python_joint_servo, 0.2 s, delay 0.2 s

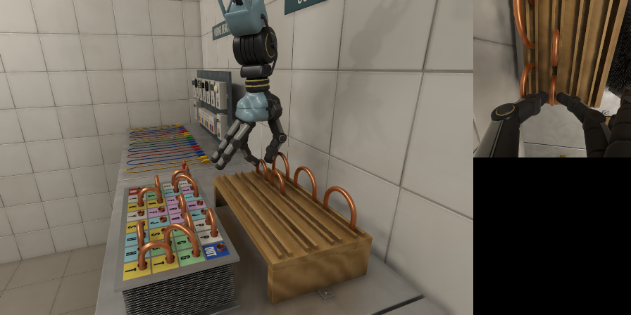R joints 16 76 23 83 -53 28 -142, 800 0 147, 7 -1 -100, -100 0 -7, 15, tips 0 -20 176, 30 124 157, 0 18 179, -30 122 159. Torso joints 931. Camera 512 -628 382, 31 89 -32, 94 -33 -2
arm.servo_j([0.272, 1.329, 0.407, 1.441, -0.923, 0.495, -2.479])
arm.gripper.move(0.015)
arm.move_thumb(0.000, -0.020, 0.176)
arm.move_index(0.030, 0.124, 0.157)
arm.move_middle(0.000, 0.018, 0.179)
arm.move_ring(-0.030, 0.122, 0.159)
torso.move(0.931)

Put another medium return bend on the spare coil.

arm.servo_j([0.270, 1.334, 0.403, 1.438, -0.925, 0.491, -2.476])
arm.gripper.move(0.010)
arm.move_thumb(0.000, -0.017, 0.176)
arm.move_index(0.030, 0.125, 0.157)
arm.move_middle(0.000, 0.014, 0.179)
arm.move_ring(-0.030, 0.124, 0.157)
